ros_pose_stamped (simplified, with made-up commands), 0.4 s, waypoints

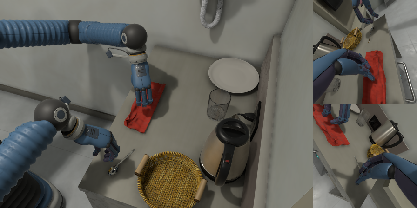R 639 230 832, -5 -2 -100, 87 48 -5, 20, tips 15 24 144, 23 59 142, 6 59 142, -11 60 137. L 625 498 817, -1 3 -100, -68 74 3, 22, tips 15 -23 144, 23 -60 142, 6 -60 142, -11 -61 138. Camera 1013 -76 1613, -31 56 -77, 88 48 -1
right_pose: {position: {x: 0.6393, y: 0.2303, z: 0.8323}, orientation: {x: -0.508, y: -0.861, z: 0.022, w: 0.014}}
right_gripper: {position: 0.0204}
right_thumb: {thumb_x: 0.0147, thumb_y: 0.0237, thumb_z: 0.1445}
right_index: {index_x: 0.0232, index_y: 0.0590, index_z: 0.1421}
right_middle: {middle_x: 0.0062, middle_y: 0.0592, middle_z: 0.1422}
right_ring: {ring_x: -0.0105, ring_y: 0.0598, ring_z: 0.1373}
left_pose: {position: {x: 0.6251, y: 0.4984, z: 0.8166}, orientation: {x: -0.363, y: 0.932, z: 0.019, w: 0.000}}
left_gripper: {position: 0.0216}
left_thumb: {thumb_x: 0.0152, thumb_y: -0.0234, thumb_z: 0.1444}
left_index: {index_x: 0.0230, index_y: -0.0599, index_z: 0.1421}
left_middle: {middle_x: 0.0062, middle_y: -0.0601, middle_z: 0.1422}
left_ring: {ring_x: -0.0108, ring_y: -0.0607, ring_z: 0.1378}

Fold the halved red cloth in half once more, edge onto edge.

right_pose: {position: {x: 0.6395, y: 0.2307, z: 0.8322}, orientation: {x: -0.509, y: -0.861, z: 0.023, w: 0.014}}
right_gripper: {position: 0.0206}
right_thumb: {thumb_x: 0.0148, thumb_y: 0.0235, thumb_z: 0.1447}
right_index: {index_x: 0.0232, index_y: 0.0592, index_z: 0.1421}
right_middle: {middle_x: 0.0062, middle_y: 0.0592, middle_z: 0.1424}
right_ring: {ring_x: -0.0105, ring_y: 0.0600, ring_z: 0.1374}
left_pose: {position: {x: 0.6446, y: 0.4285, z: 0.8170}, orientation: {x: -0.137, y: 0.990, z: 0.027, w: -0.002}}
left_thumb: {thumb_x: 0.0152, thumb_y: -0.0229, thumb_z: 0.1443}
left_index: {index_x: 0.0230, index_y: -0.0591, index_z: 0.1421}
left_middle: {middle_x: 0.0062, middle_y: -0.0602, middle_z: 0.1421}
left_ring: {ring_x: -0.0108, ring_y: -0.0606, ring_z: 0.1377}
